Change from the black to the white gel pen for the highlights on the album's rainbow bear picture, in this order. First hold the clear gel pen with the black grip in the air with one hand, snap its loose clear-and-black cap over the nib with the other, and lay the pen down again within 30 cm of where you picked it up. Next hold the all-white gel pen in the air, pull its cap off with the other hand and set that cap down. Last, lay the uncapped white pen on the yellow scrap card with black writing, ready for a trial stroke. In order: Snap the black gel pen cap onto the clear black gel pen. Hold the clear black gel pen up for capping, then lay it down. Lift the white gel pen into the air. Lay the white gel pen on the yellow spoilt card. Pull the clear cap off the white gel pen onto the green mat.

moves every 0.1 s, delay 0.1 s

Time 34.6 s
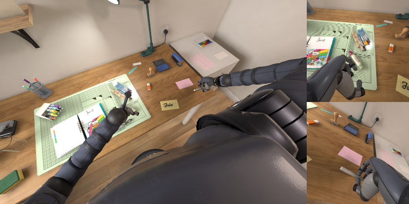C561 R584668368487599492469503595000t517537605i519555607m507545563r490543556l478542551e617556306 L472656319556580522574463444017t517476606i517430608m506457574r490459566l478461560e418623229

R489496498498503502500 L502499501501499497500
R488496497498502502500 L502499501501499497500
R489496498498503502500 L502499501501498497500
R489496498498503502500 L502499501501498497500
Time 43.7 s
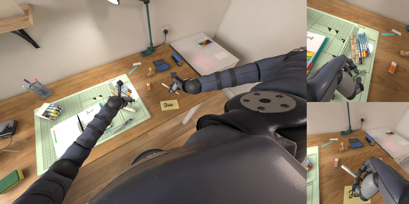C561 R527647351456590504522507597000t519536606i519554606m507545563r490543556l478542551e611561314 L461665344557576532580457458004t518468607i518441609m506455563r490458557l478459551e419617245

R511512495506494490500 L470505510493505517500
R508512494507494491500 L470506510493504516500
R507513493507494491500 L470507510493504516500
R506513492507494491500 L469507510493504517500
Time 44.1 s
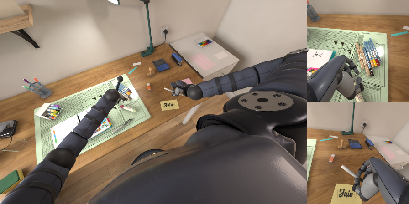C561 R531651350466594508514496599000t519536606i519554606m507545563r490543556l478542551e610562314 L449667347541589521585471456004t518468607i518441609m506455563r490458557l478459551e418612251

R504514491506494491500e493507507 L469506510493504517500
R502515490507493491500e491510508 L470506510493505517500
R501515490507493491500 L470508510493504517500
R500516488506494490500 L473512509494504515500
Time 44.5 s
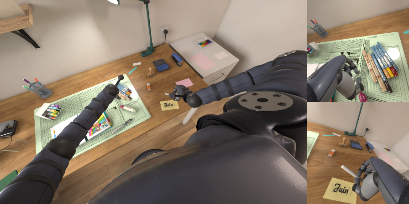C561 R534657346478596515503485599000t519536606i519554606m507545563r490543556l478542551e607566316 L435671351519598509587487453004t518468607i518442609m506455563r490458557l478459551e420606260

R499516488506494491500 L477516507495504513500e512486520
R499514489506494492500 L486521504497502508500e513488516
R500512490506495493500 L494521502499500504500e515493512
R499510492504497494500 L499518500e512498507
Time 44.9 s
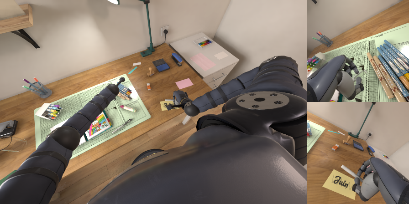C561 R534665341490597524490475596000t519536606i519554606m507545563r490543556l478542551e602574318 L424679354501600500586499449004t518468607i518442609m506455563r490458557l478459551e427601268

R499507495502498496500 L500511500e508498505
R500503498 L500506500
hold
R500500499500500500500
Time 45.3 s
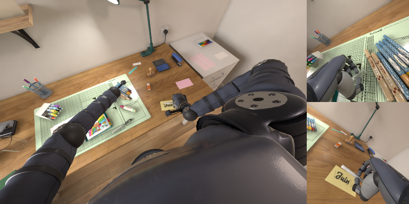C561 R534667340494596526486473595000t519536606i519554607m507545563r490543556l478542551e601576319 L424683354500600501586500449004t518468607i518442609m506455563r490458557l478459551e429600269

Lt500482489r500499499l500499500
Lt500486492i503515491
Lt500495498i501505498l501500500
Lt501501500i500499500r500501500l500501500
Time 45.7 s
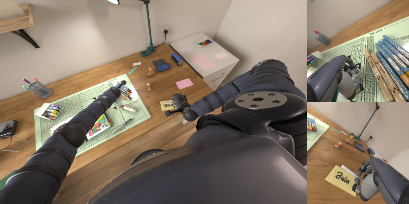C561 R534667340494596526486473595000t519536606i519554607m507545563r490543556l478542551e601576319 L424683354500600501586500449004t517468607i519441609m506455563r490457556l478458551e429600269

Lt501503501i499498500
Lt500504501i499496500
Rt501517490 Lt500505500i499495500
Lt499508499i499489499m500501505r500502503l501501504
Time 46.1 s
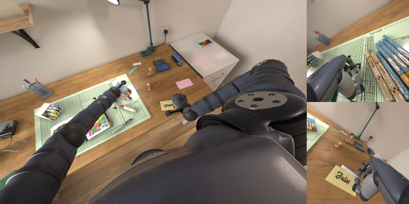C561 R534667340494596526486473595000t519536606i519554607m507545563r490543556l478542551e601576319 L424683354500600501586500449009t518471608i518439609m506455563r490458556l478459551e429600269

Lt499506499m500502507r500501506l501501503
Lm500502508r500501505l501501506
Li500498499m500500506
Lm500499505r500500502l500501504
